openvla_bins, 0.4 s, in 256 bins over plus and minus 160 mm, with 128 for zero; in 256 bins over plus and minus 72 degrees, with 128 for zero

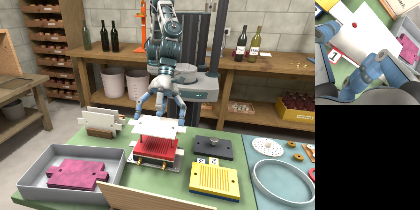R 5 53 676, -15 98 -15, -97 -12 21, 138, tips 0 -77 157, -23 0 97, 0 79 157, 14 0 130. Base. Camera 510, 1 -88 -48

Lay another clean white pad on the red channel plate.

128 137 132 128 128 128 195 128 128 128 128 128 128 128 128 128 128 128 128 128 128 128
